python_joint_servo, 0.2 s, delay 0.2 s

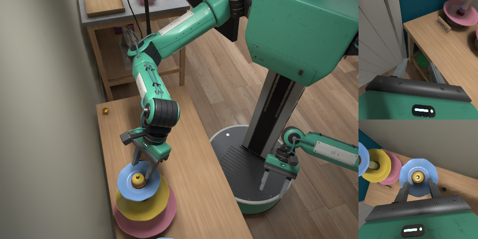R joints 67 26 -60 90 45 -95 -123, 723 -147 322, 42 -7 -90, -12 -99 2, 51. L joints 23 45 -73 130 -12 -91 -91, 436 195 120, 70 17 -70, 23 -97 -1, 59. Torso joints 744. Base. Camera 956 170 1051, -48 -37 -79, -62 79 1
right.servo_j([1.162, 0.458, -1.052, 1.567, 0.787, -1.664, -2.155])
right.gripper.move(0.051)
left.servo_j([0.401, 0.780, -1.277, 2.264, -0.207, -1.592, -1.596])
left.gripper.move(0.059)
torso.move(0.744)
base.move(0.000, 0.000, 0.000)

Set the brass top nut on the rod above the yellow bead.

right.servo_j([1.184, 0.462, -1.039, 1.603, 0.810, -1.711, -2.140])
